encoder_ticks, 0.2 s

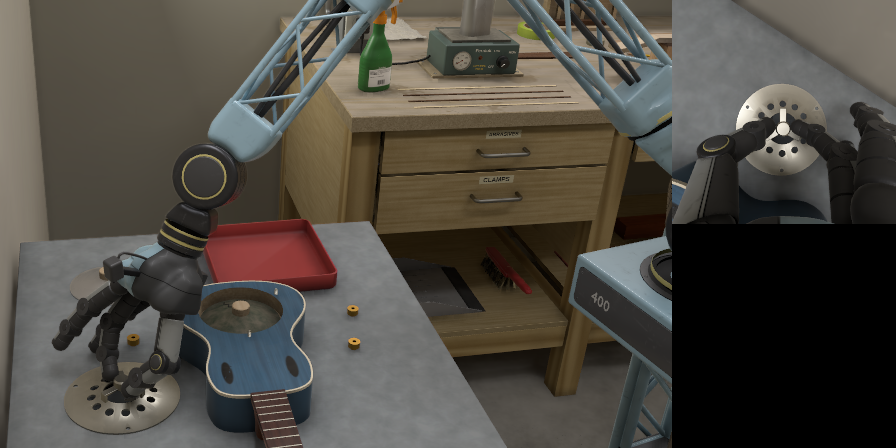R joints 46 42 27 105 8 14 35, 779 -244 37, 47 13 -87, 32 -95 3, 20, tips 0 -24 176, 30 95 176, 0 20 178, -30 95 176. Torso joints 507. Camera 1017 730 780, -42 -78 -46, -89 45 7
2567,2528,2354,3245,2139,2211,2448,20,0,-24,176,30,95,176,0,20,178,-30,95,176,507

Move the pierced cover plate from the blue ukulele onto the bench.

2567,2528,2353,3245,2138,2211,2448,33,0,-30,176,30,113,166,0,25,178,-30,112,167,507
